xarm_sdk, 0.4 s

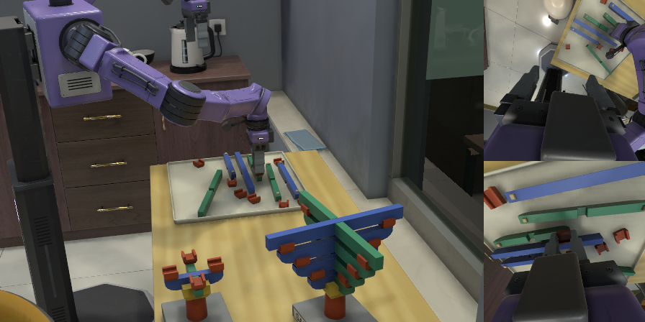R 508 -280 54, 0 0 -100, -25 -97 0, 26. L 421 -54 402, 0 0 -100, 0 -100 0, 94. Base. Camera -190 -1789 772, 36 85 -39, 91 -41 -4
right.set_servo_cartesian([507.6, -280.5, 54.5, 180.0, 0.1, -14.5])
right.set_gripper_position(233)
left.set_servo_cartesian([421.2, -53.6, 401.9, 180.0, 0.0, 0.1])
left.set_gripper_position(850)
base.move(0.0, 0.0, 0.0)

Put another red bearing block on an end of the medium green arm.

right.set_servo_cartesian([507.2, -280.3, 54.3, 180.0, 0.1, -14.5])
right.set_gripper_position(324)
left.set_servo_cartesian([420.9, -53.8, 402.1, 180.0, -0.1, 0.1])
